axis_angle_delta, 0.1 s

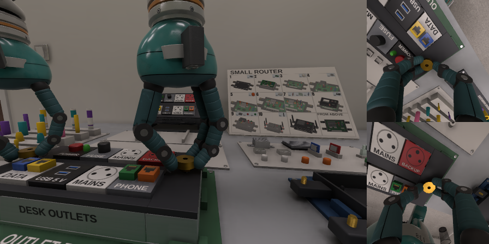R 363 30 61, 3 -4 -100, 48 -88 5, 15, tips 0 -16 145, 12 16 146, -12 16 146. L 373 265 61, 2 -7 -100, -69 72 -7, 15, tips 0 17 145, 12 -16 146, -12 -15 146. Base. Camera 184 10 134, 98 11 -16, 11 -99 0

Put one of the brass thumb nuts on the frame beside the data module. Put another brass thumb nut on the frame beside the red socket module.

right position: 0.0 -0.1 0.2; rotation: 0.00 0.03 1.00 7.8; gripper: 0.2; thumb: 0.0 0.1 0.0; index: 0.0 0.0 0.0; middle: 0.0 0.0 0.0
left position: 0.0 0.0 0.1; rotation: 0.07 0.01 1.00 7.5; gripper: 0.2; thumb: 0.0 -0.1 0.0; index: 0.0 0.0 0.0; middle: 0.0 0.0 -0.1
